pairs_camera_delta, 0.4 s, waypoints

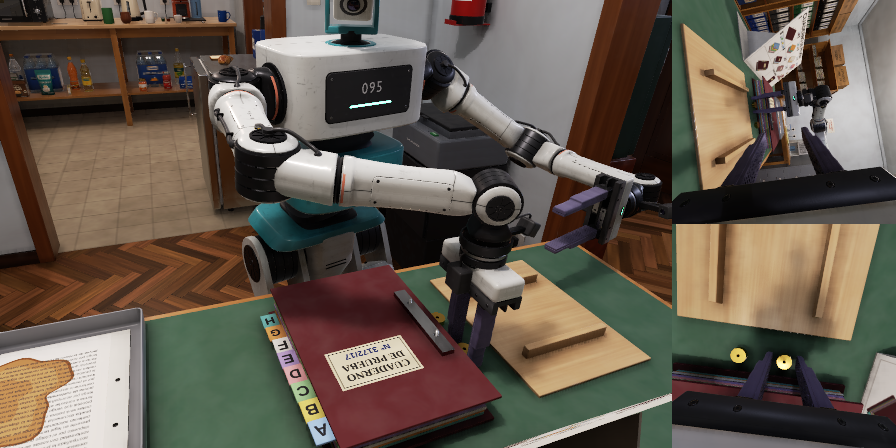R 199 193 745, -2 88 48, 36 45 -82, 42. L 391 9 844, -85 28 -45, -3 -87 -50, 64. Base. Camera 536, 2 -88 -48

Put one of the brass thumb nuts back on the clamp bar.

R: position x=+0 y=+0 z=+1 grip=-26 | base forward=+0 left=+0 turn_left=+0.0
